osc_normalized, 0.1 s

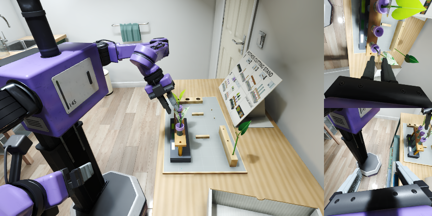R 345 -328 1107, -31 69 -66, 83 54 17, 94. L 486 47 1061, 46 -3 -89, 86 25 44, 20. Base. Camera 642 -479 1449, -29 77 -57, 95 31 -6

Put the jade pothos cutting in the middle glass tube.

[0.000, 0.000, 0.000, 0.000, 0.000, 0.000, -1.00, 0.040, 0.000, 0.064, 0.000, 0.000, 0.000, 0.50, 0.000, 0.000, 0.000]
